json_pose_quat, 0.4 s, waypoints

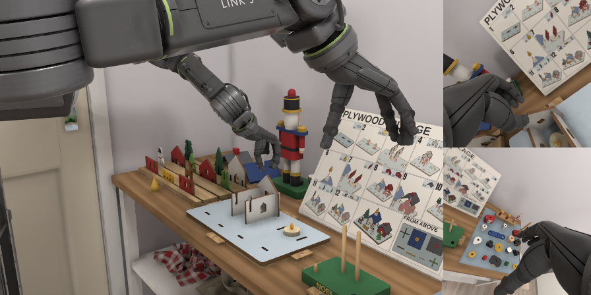R 500 -401 1117, 0 0 -100, 100 0 0, 81, tips 13 -10 103, 18 89 104, 3 90 105, -11 90 102, -24 88 86. L 546 167 900, 5 2 -100, -92 -38 -5, 20, tips 12 -23 104, 20 -55 105, 5 -55 105, -8 -35 52, -18 -33 47. Base. Camera 203 -954 1280, 19 94 -27, 98 -21 -4
{"right": {"position": [0.500, -0.401, 1.117], "rotation": [0.001, -0.707, -0.707, 0.001], "gripper": 0.081, "thumb": [0.013, -0.010, 0.103], "index": [0.018, 0.089, 0.104], "middle": [0.003, 0.090, 0.105], "ring": [-0.011, 0.090, 0.102], "little": [-0.024, 0.088, 0.086]}, "left": {"position": [0.546, 0.167, 0.900], "rotation": [0.019, -0.831, 0.555, -0.015], "gripper": 0.020, "thumb": [0.012, -0.023, 0.104], "index": [0.020, -0.055, 0.105], "middle": [0.005, -0.055, 0.105], "ring": [-0.008, -0.035, 0.052], "little": [-0.018, -0.033, 0.047]}, "base": [0.000, 0.000, 0.000]}

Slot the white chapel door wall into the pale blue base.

{"left": {"position": [0.544, 0.182, 0.905], "rotation": [0.016, -0.832, 0.555, -0.019], "thumb": [0.013, -0.023, 0.104], "index": [0.020, -0.056, 0.105], "middle": [0.004, -0.055, 0.105], "ring": [-0.008, -0.034, 0.056], "little": [-0.018, -0.033, 0.049]}}
